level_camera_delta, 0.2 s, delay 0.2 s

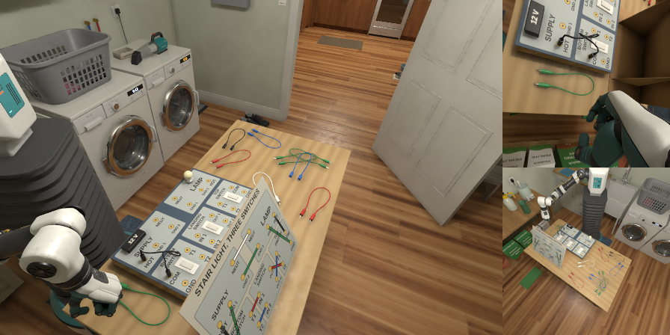R -338 671 238, -32 85 -42, 73 50 46, 10, tips 18 29 107, 18 65 108, 6 44 74, -10 40 66, -22 39 59. Base. Camera 830, 2 67 74, 100 -3 0

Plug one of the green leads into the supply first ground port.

R456556521551496513501t500500500i500500500m500500499r500500500l500500500 B500500500
